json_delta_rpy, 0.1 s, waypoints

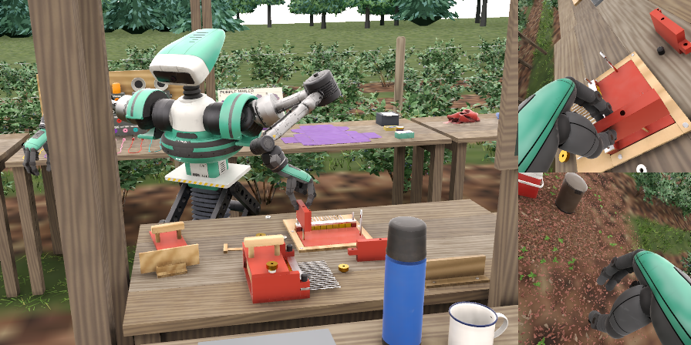R 436 -378 1013, 0 0 -100, 100 -9 0, 38, tips 15 20 124, 24 73 125, 6 73 125, -10 40 66, -22 39 59. L 257 513 948, 0 5 -100, 59 -80 -4, 10, tips 15 -34 124, 24 -59 126, 6 -59 125, -10 -43 56, -22 -42 51. Base. Camera 1686 1122 1505, -85 -45 -28, -46 89 -3

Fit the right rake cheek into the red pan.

{"right": {"position": {"x": -0.5, "y": -0.1, "z": -0.8}, "rotation": {"roll": 0.1, "pitch": -0.1, "yaw": -0.3}, "thumb": {"thumb_x": 0.1, "thumb_y": -0.1, "thumb_z": 0.0}, "middle": {"middle_x": 0.0, "middle_y": -0.8, "middle_z": 0.0}, "ring": {"ring_x": -0.1, "ring_y": -0.1, "ring_z": -0.7}, "little": {"little_x": 0.5, "little_y": -0.1, "little_z": 0.2}}, "left": {"position": {"x": -0.4, "y": -0.3, "z": -22.1}, "rotation": {"roll": -0.4, "pitch": 0.7, "yaw": 0.1}, "grip": 0.00, "thumb": {"thumb_x": 3.2, "thumb_y": -24.2, "thumb_z": -9.9}, "index": {"index_x": -2.8, "index_y": 14.0, "index_z": -5.3}, "middle": {"middle_x": -0.7, "middle_y": 11.0, "middle_z": -5.1}, "ring": {"ring_x": 0.6, "ring_y": 1.3, "ring_z": 0.5}, "little": {"little_x": 0.4, "little_y": 0.0, "little_z": -0.1}}, "base": {"forward": 0.0, "left": -0.2, "turn_left": 0.0}}
